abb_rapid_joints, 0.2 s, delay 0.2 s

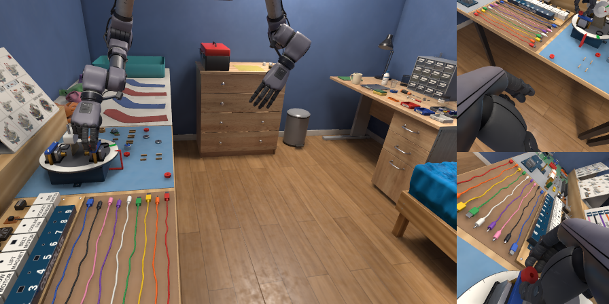R joints -28 17 103 1 -37 13, 323 -384 141, 3 -11 -99, 100 -4 3, 21, tips 16 32 123, 22 67 125, 5 69 125, -12 42 56, -28 39 52. L joints -35 26 138 51 -86 0, 180 211 269, -53 -26 -81, -77 55 32, 96, tips 15 12 123, 26 -105 124, 5 -106 125, -16 -106 122, -40 -102 103. Torso joints 772. Base. Camera 1215 -127 568, -87 19 -46, 19 98 5
T_ROB_R: MoveAbsJ [-27.7,17.1,103.0,0.5,-37.2,13.3], vmax, fine, tool0;
T_ROB_R: g_MoveTo 21.3;
T_ROB_R: Set_thumb [15.9,31.6,123.2];
T_ROB_R: Set_index [22.3,66.9,124.7];
T_ROB_R: Set_middle [5.0,69.0,125.1];
T_ROB_R: Set_ring [-11.7,42.2,56.4];
T_ROB_R: Set_little [-27.6,39.4,51.7];
T_ROB_L: MoveAbsJ [-34.5,25.8,137.7,51.4,-85.8,0.1], vmax, fine, tool0;
T_ROB_L: g_MoveTo 96.0;
T_ROB_L: Set_thumb [15.0,12.0,123.1];
T_ROB_L: Set_index [25.9,-105.4,124.4];
T_ROB_L: Set_middle [5.0,-106.2,125.3];
T_ROB_L: Set_ring [-16.1,-106.3,121.7];
T_ROB_L: Set_little [-39.7,-102.0,103.2];
Set_torso [771.6];
Set_base [0.0,0.0,0.0];

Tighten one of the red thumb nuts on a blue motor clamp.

T_ROB_R: MoveAbsJ [-23.0,34.6,102.3,56.5,-49.0,-50.1], vmax, fine, tool0;
T_ROB_R: g_MoveTo 22.5;
T_ROB_R: Set_thumb [14.6,28.7,124.1];
T_ROB_R: Set_index [22.2,67.3,125.5];
T_ROB_R: Set_middle [5.0,68.4,125.1];
T_ROB_R: Set_ring [-11.7,41.2,61.4];
T_ROB_R: Set_little [-27.6,38.4,55.7];
T_ROB_L: MoveAbsJ [-34.5,25.6,137.7,51.2,-85.9,0.0], vmax, fine, tool0;
Set_base [0.0,-0.1,0.0];
